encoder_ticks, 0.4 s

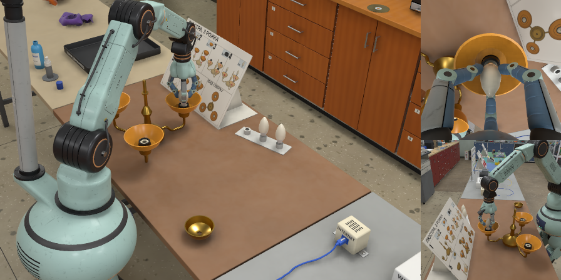R joints -19 34 84 -2 56 92, 523 186 137, -1 0 -100, 32 -95 -1, 30, tips 0 -23 146, 19 11 146, -20 11 146. Torso joints 287. Base. Camera -628 -1047 1150, 59 56 -58, 69 -72 0
1829,2431,3008,2020,2680,3094,30,0,-23,146,19,11,146,-20,11,146,287,0,0,2048

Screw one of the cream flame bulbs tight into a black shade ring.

1829,2429,3012,2021,2674,3666,15,0,-14,142,7,5,140,-9,5,140,287,0,0,2048
